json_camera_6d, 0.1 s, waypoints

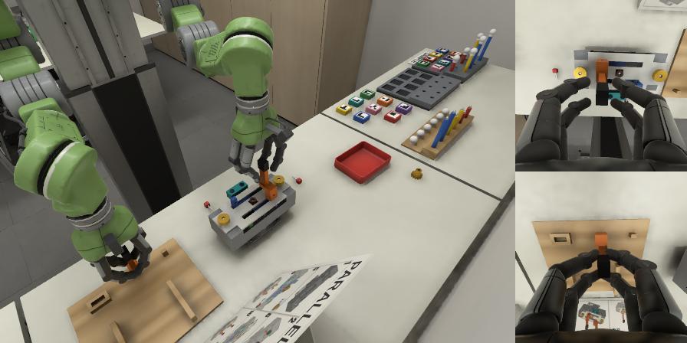R -240 177 549, 7 72 69, 74 -50 45, 4, tips 18 -8 145, 18 12 146, -18 4 146, -18 -5 147. L 4 -8 630, 8 74 67, -74 49 -45, 30, tips 18 23 146, 18 -23 146, -18 -23 146, -18 23 146. Base. Camera 582, -6 -72 -69
{"right": {"position": [-0.240, 0.177, 0.549], "rotation": [-0.664, -0.482, 0.572, 0.745, -0.496, 0.446], "gripper": 0.004, "thumb": [0.018, -0.008, 0.145], "index": [0.018, 0.012, 0.146], "middle": [-0.018, 0.004, 0.146], "ring": [-0.018, -0.005, 0.147]}, "left": {"position": [0.004, -0.008, 0.630], "rotation": [0.666, 0.464, -0.585, -0.742, 0.494, -0.453], "gripper": 0.030, "thumb": [0.018, 0.023, 0.146], "index": [0.018, -0.023, 0.146], "middle": [-0.018, -0.023, 0.146], "ring": [-0.018, 0.023, 0.146]}, "base": [0.000, 0.000, 0.000]}

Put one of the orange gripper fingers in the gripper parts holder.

{"right": {"position": [-0.239, 0.183, 0.552], "rotation": [-0.664, -0.483, 0.571, 0.745, -0.496, 0.446], "gripper": 0.000, "thumb": [0.018, 0.011, 0.134], "index": [0.018, -0.018, 0.128], "middle": [-0.018, -0.027, 0.126], "ring": [-0.018, 0.027, 0.126]}, "left": {"position": [0.005, -0.008, 0.629], "rotation": [0.658, 0.469, -0.589, -0.748, 0.491, -0.446], "gripper": 0.031, "thumb": [0.018, 0.023, 0.146], "index": [0.018, -0.023, 0.146], "middle": [-0.018, -0.023, 0.146], "ring": [-0.018, 0.023, 0.146]}, "base": [0.001, 0.000, -0.001]}
